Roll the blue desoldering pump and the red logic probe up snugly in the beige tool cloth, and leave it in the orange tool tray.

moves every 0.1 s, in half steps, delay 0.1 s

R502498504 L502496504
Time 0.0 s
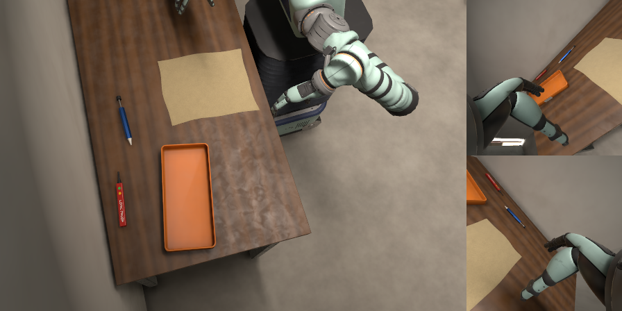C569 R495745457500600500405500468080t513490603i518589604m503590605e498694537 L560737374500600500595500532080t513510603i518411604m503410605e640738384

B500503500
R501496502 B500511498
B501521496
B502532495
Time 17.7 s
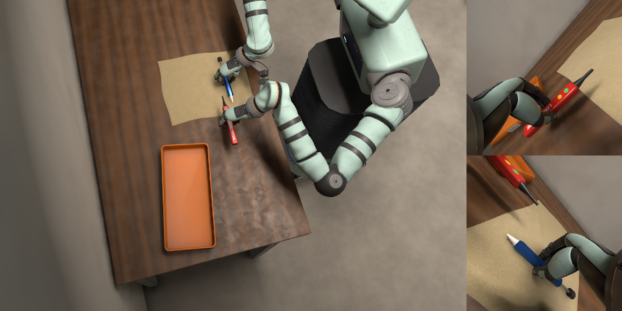C569 R523804430500600500403500476014t512525605i518551606m503553605e539728504 L524788383490600498597510524015t513476604i518449605m504448605e595766332

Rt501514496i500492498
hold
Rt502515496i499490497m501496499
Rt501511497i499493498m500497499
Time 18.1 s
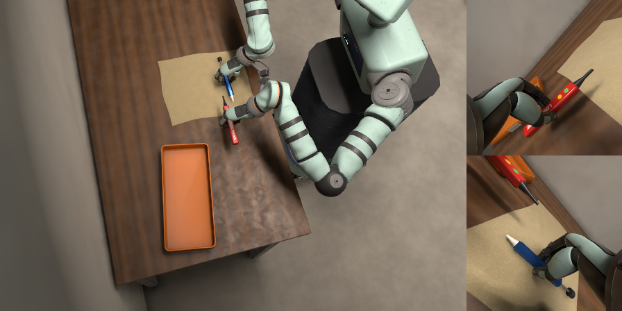C569 R523804430500600500403500476014t512526605i518552606m503553606e539728504 L524788383490599498597510524015t513476604i518449605m504448605e595766332

Rt500503499i500498499m500499499 L502498504
Rt500499500i500501500m499500500 L501498506
R503496501t500498500i500501500m500501500 L499500507
R503492501t500498500i500502500m500502500 L498504510
R501478502t500498500i500503500m500503500 L498504512
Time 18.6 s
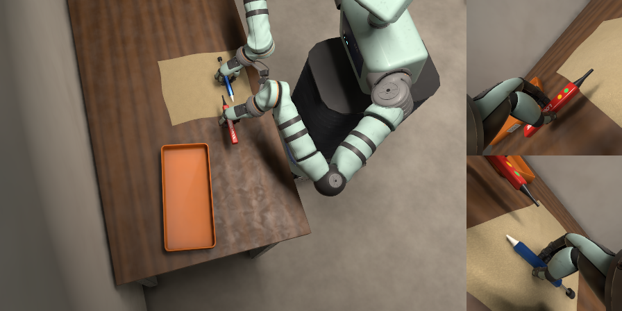C569 R523804430500600500403500476017t512524605i518553606m503554606e539727504 L524789384490599498597510524015t513476604i518449605m504448605e594767333

R503466507t500495500i500507500m500506500 L498502512498500501500
R506462524500498500500t501494499i500508499m500506499 L499502513
R507464543500496500500t501496499i500505499 L498504520
R512478569500492500500 L493506535
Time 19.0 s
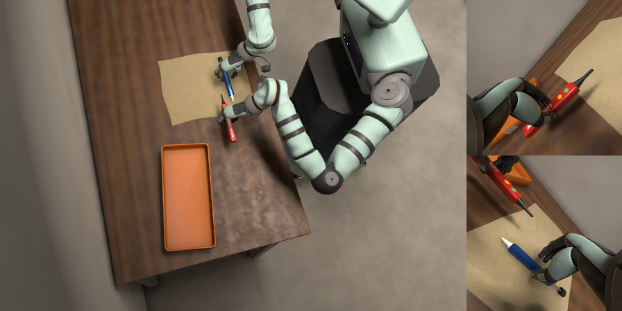C569 R523797433500600500403500475028t512519605i518560606m503560605e541722510 L523790387490599497597510524015t513476604i518449605m504448605e592768335

R517490591502490499500 L488506553
R518498603501490497500 L484508570
R519500605501492497500 L483510581501500502500
R519502601502492499500 L481510587
